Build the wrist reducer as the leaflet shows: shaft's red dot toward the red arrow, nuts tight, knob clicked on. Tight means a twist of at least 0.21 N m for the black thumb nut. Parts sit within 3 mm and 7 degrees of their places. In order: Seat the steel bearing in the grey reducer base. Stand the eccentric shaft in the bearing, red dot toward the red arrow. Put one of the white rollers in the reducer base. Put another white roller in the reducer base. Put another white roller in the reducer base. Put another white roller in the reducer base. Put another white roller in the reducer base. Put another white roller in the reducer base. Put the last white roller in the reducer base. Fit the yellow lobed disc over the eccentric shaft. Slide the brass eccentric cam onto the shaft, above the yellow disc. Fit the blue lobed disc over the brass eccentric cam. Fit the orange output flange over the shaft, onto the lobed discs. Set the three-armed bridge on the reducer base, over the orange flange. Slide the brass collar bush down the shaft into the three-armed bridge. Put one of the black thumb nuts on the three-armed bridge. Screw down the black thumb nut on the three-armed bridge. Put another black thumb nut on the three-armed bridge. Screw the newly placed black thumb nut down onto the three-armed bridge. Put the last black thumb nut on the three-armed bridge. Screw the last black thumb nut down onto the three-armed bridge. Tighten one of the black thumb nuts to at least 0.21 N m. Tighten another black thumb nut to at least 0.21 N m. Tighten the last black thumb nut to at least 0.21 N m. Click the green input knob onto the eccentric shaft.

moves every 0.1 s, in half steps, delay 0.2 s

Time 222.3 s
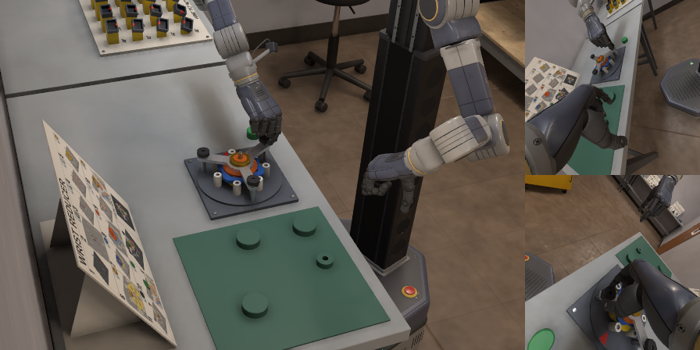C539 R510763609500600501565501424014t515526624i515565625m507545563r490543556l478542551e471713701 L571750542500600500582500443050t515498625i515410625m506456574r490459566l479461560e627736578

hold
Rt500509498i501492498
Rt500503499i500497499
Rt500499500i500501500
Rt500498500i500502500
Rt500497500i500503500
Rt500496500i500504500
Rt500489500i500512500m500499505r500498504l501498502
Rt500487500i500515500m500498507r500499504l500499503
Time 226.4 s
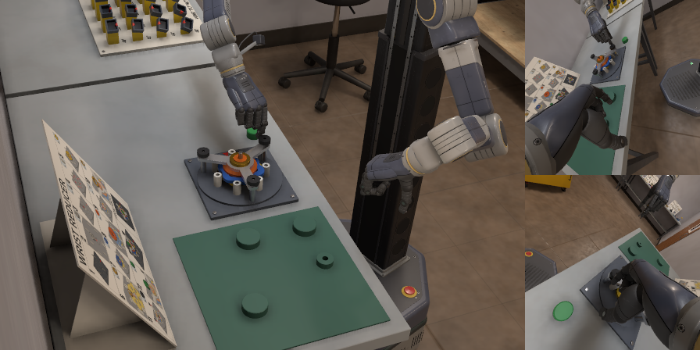C539 R504763620500600500564500423035t515509624i514574625m506543574r490540566l479539560e473713715 L570750542500600500582500443050t515498625i515410625m506456574r490459566l479461560e627736578

R488502462i500512500
R469500470i498512500
R455500483i498506500
R462500506i498499500
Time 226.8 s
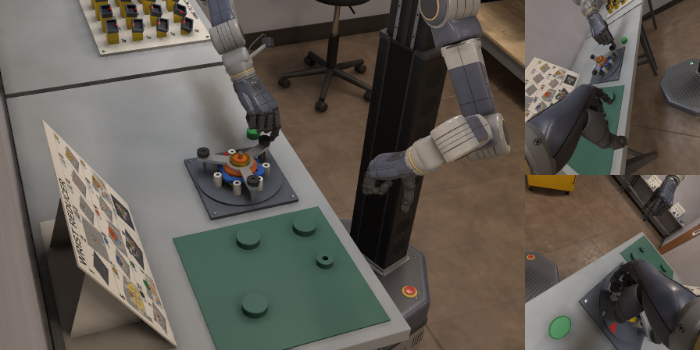C539 R508763616501600501566500425039t515509624i519582625m506543574r490540566l479539560e472714708 L571750542500600500582500443050t515498625i515410625m506456574r490459566l479461560e627736578

R474498524i498496500
R495498536i498493501
R513500540i500490501
R530500534i503489501e505500523
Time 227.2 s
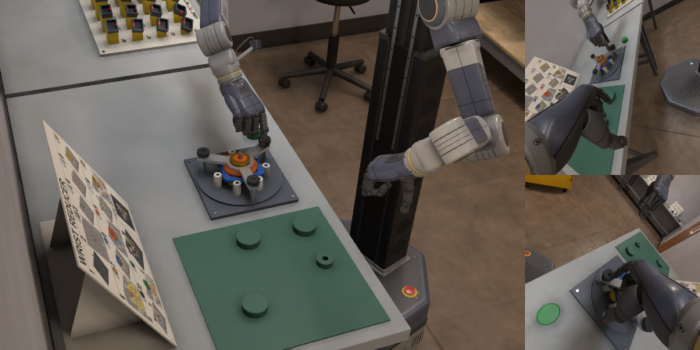C539 R500764614500600500565500424044t515509624i514593624m506543574r490540566l479539560e472713709 L571750542500600500582500443050t515498625i515410625m506456574r490459566l479461560e627736578

R551500526i503491501e502500508
R557502510i503498500e499504486
R535500484i502507501e496504470
R513502466i501509501e492500463
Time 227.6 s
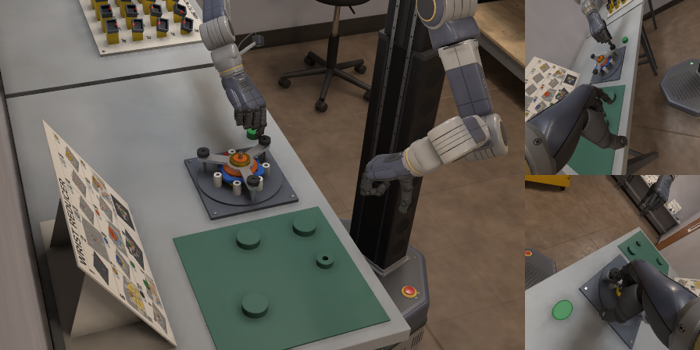C539 R503764620500600500564500423035t515509624i514575625m506543574r490540566l479539560e473713715 L570750542500600500582500443050t515498625i515410625m506456574r490459566l479461560e627736578

R490502461i499512500
R469500470i498512500
R457500483i498506499
R464500506i498498500
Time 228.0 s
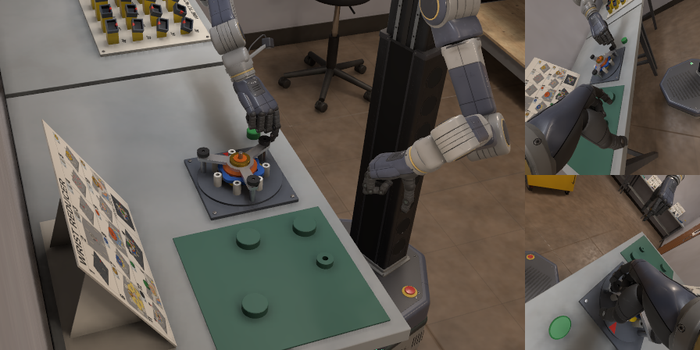C539 R508764616501600501566500425039t515509624i519583626m506543574r490540566l479539560e472714708 L571750542499600500582500443050t515498625i515410625m506456574r490459566l479461560e627736578

R474500524i498495500
R493498534i498493500
R512498538i500490501
R532500534i503490501
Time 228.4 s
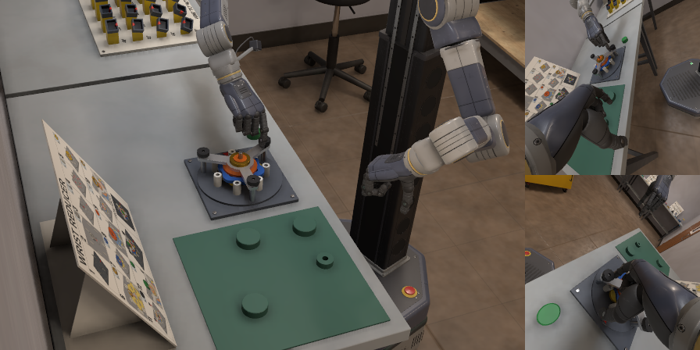C539 R500764614500600500565500424044t515509624i514593625m506543574r490540566l479539560e472713709 L571750542500600500582500443050t515498625i515410625m506456574r490459566l479461560e627736578

R551502526i503492501
R555502509i503500500e497502486
R535500484i502507500e491498469
R511500467i501509500e492500463
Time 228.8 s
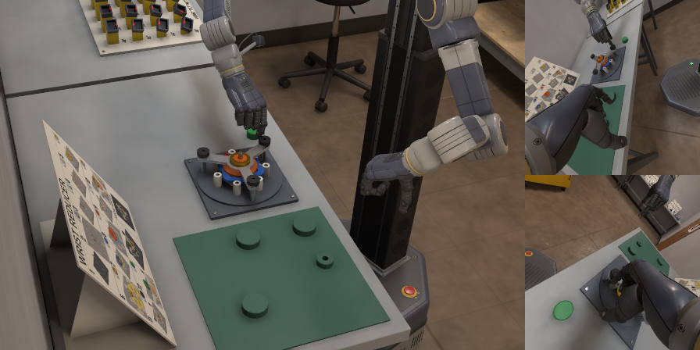C539 R503764620500600500564500423035t515509624i514575625m506543574r490540566l479539560e474715715 L570750542500600500582500443050t515498625i515410625m506456574r490459566l479461560e627736578

R490502461i499509500e492498463
R471500469i498510500
R457500483i498504500
R464500506i498498500
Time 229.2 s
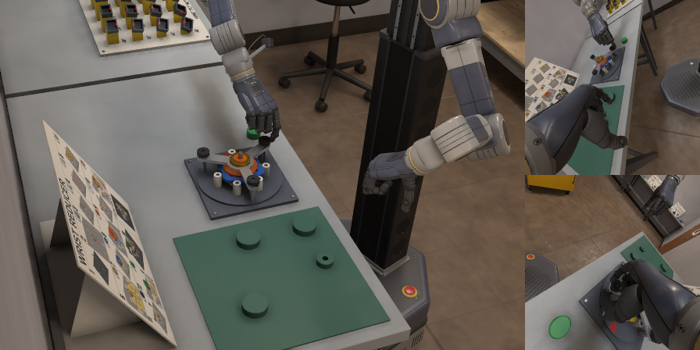C539 R508764616501600501566500425039t515509624i519584625m506543574r490540566l479539560e472714708 L571750542499600500582500443050t515498625i515410625m506456574r490459566l479461560e627736578

R476500523i497495501
R495498536i498493501
R513498540i500490501
R532500534i503488501
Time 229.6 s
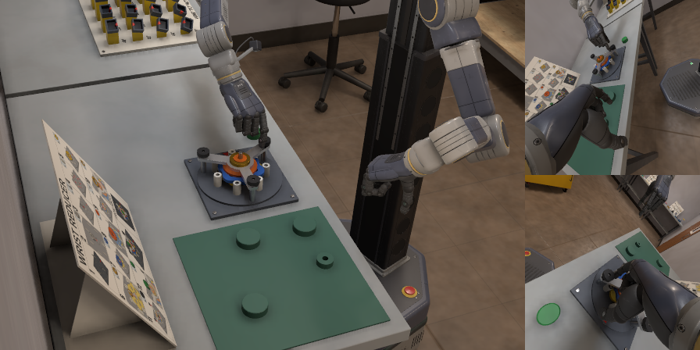C539 R500764614500600500565500424044t515509624i514593625m506543574r490540566l479539560e472714709 L571750542500600500582500443050t515498625i515410625m506456574r490459566l479461560e627736578

R551502526i503491500
R555502509i503499500e497500486
R537500484i502507501
R513500466i501510501
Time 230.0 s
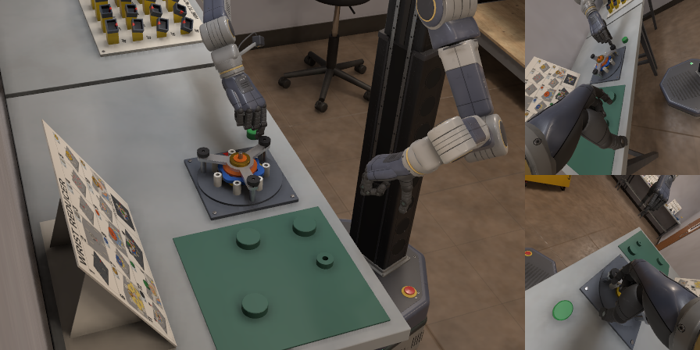C539 R503764620500600500564500423035t515509624i514574625m506543574r490540566l479539560e474715715 L570750542500600500582500443050t515498625i515410625m506456574r490459566l479461560e627736578

R490500461i499511500
R470500466i498517500
R455500471i495523500
R451500480i492524500
